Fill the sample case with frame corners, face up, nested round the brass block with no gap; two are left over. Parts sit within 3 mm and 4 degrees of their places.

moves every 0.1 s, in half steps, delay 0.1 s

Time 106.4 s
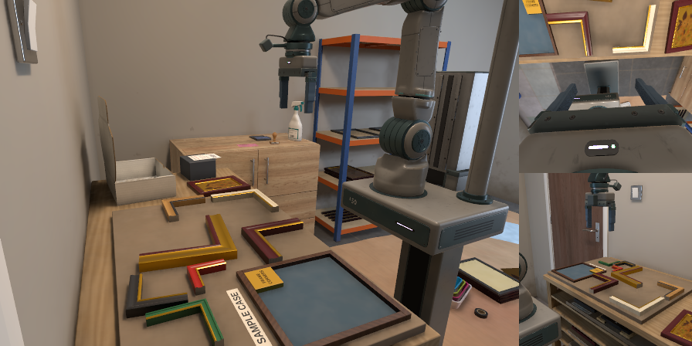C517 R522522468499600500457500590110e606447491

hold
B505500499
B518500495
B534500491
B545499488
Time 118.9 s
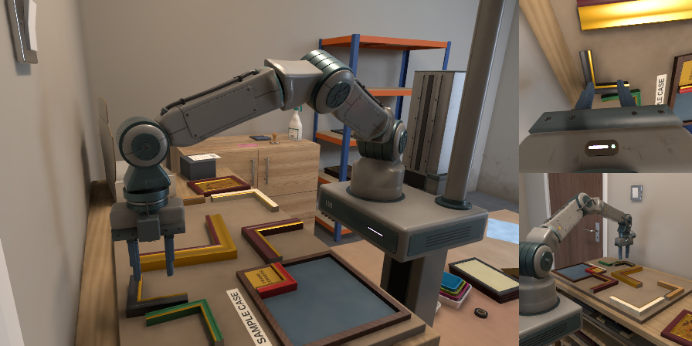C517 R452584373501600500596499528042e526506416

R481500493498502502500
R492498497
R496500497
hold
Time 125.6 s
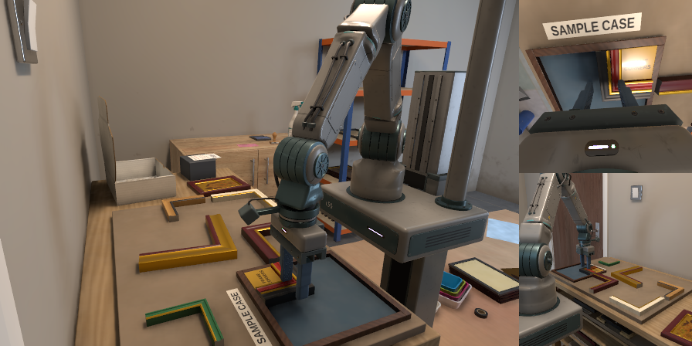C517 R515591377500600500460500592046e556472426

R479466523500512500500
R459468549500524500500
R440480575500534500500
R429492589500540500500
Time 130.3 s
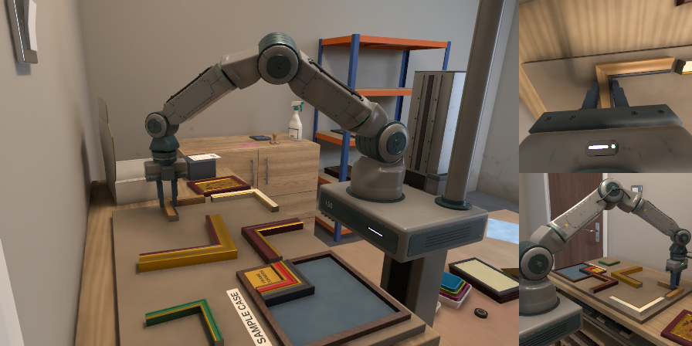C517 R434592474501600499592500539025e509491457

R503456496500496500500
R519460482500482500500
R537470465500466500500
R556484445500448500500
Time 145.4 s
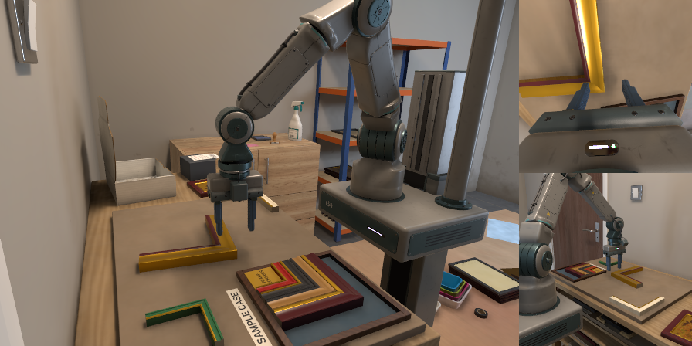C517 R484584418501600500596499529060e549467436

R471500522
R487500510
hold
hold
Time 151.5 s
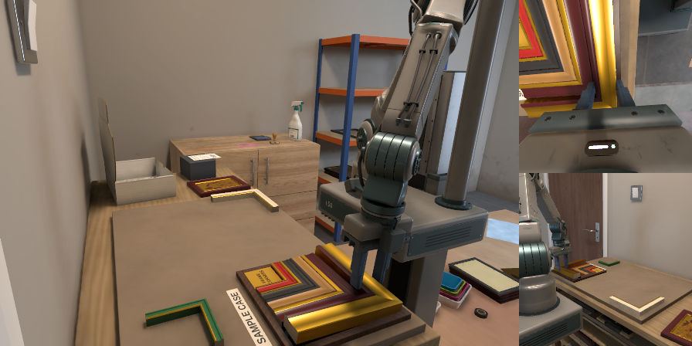C517 R548589378495600502592504539040e586466425

R502508498498500498500
R500506500499500494500
R498504500497500494500
R496502501497500496500
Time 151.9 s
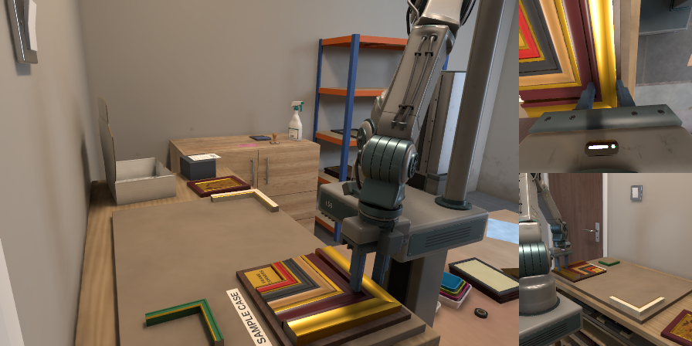C517 R548590378498600502592501539040e585466424

R496500501499500496500
R496500501
hold
hold
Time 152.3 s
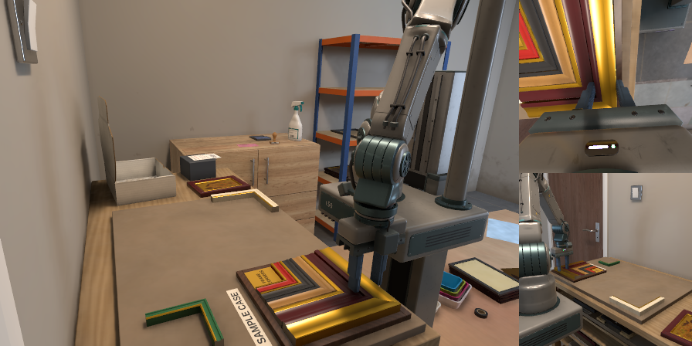C517 R547590378500600501592500540040e582466425

R500500502500500500531
hold
hold
R500498500
R500486500
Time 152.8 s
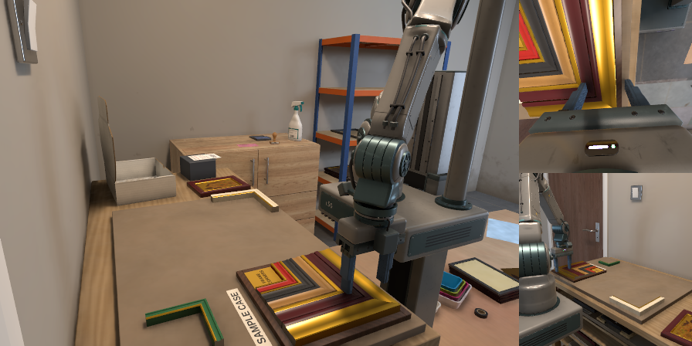C517 R547590378500600501592500540070e582466425

R500466500
R503432506
R506406517
R512398534
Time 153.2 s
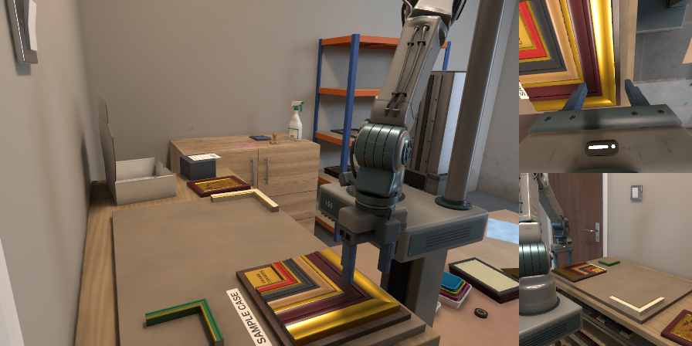C517 R547583378500600501592500540071e583463429

R516408543500500500500
R513434536
R509460523500500500500
R503482510
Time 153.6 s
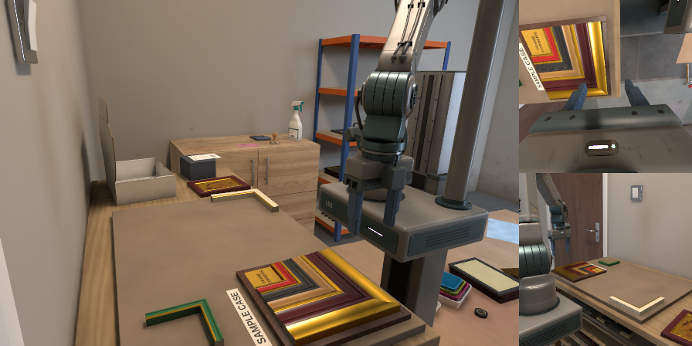C517 R550564386500600500592500540071e585454447

R503492504
hold
hold
hold
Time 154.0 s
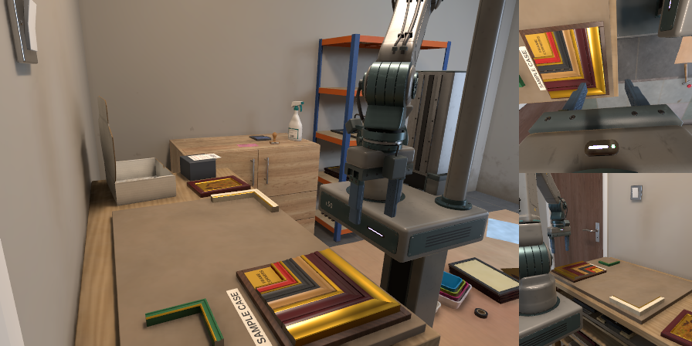C517 R551562387500600500592500540071e585452450

hold
hold
hold
hold
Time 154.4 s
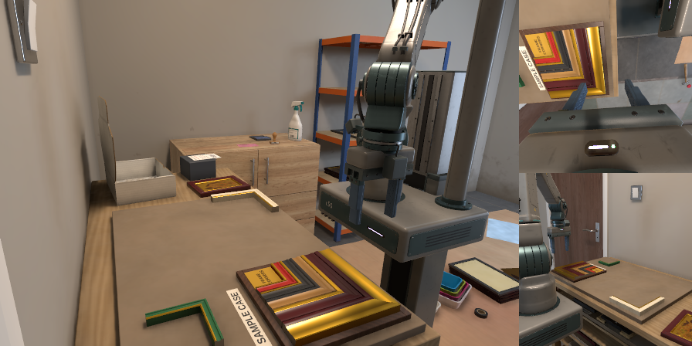C517 R551562387500600500592500540071e585452450

hold
hold
hold
hold
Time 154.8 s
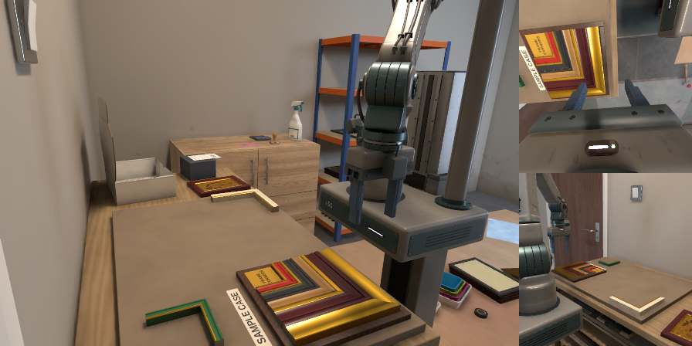C517 R551562387500600500592500540071e585453450

done
